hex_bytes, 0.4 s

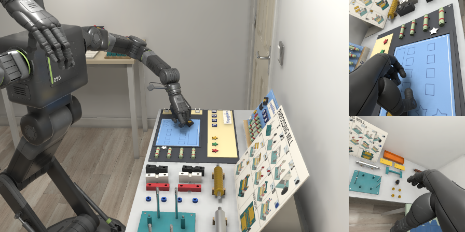R -294 269 868, 0 100 0, 89 1 -45, 96, tips 15 -12 123, 21 106 124, 4 106 125, -13 107 122, -28 104 102. L -2 795 1532, 0 100 0, -45 0 89, 14, tips 17 -27 106, 17 -68 108, 6 -44 74, -10 -40 66, -21 -39 60. Base. Camera 818, -1 44 90, 100 2 0

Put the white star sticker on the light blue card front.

7FB804803800800800000800800800800800800800800800800800800800800800B3F4E980F811801BC7D49800800800800800800800800800800800800800800800800800800
